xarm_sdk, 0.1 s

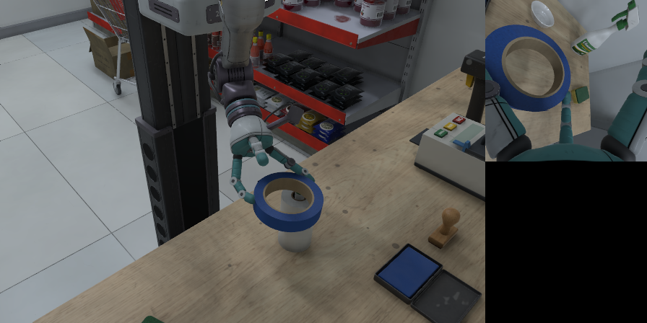R 453 -190 182, 79 -39 -47, -27 -92 30, 119, tips 0 -95 105, 81 47 107, -22 12 122. Camera 804 -549 627, -59 53 -61, 66 75 0
arm.set_servo_cartesian([453.3, -190.5, 182.4, 147.4, -56.2, 11.7])
arm.set_gripper_position(850)
arm.move_thumb(0.0, -94.7, 105.4)
arm.move_index(81.2, 46.9, 107.2)
arm.move_middle(-21.5, 12.4, 122.3)

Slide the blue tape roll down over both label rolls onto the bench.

arm.set_servo_cartesian([439.8, -146.9, 186.1, 147.8, -56.6, 15.8])
arm.set_gripper_position(811)
arm.move_thumb(0.0, -81.4, 115.4)
arm.move_index(81.4, 47.0, 107.0)
arm.move_middle(-4.6, 2.5, 113.3)
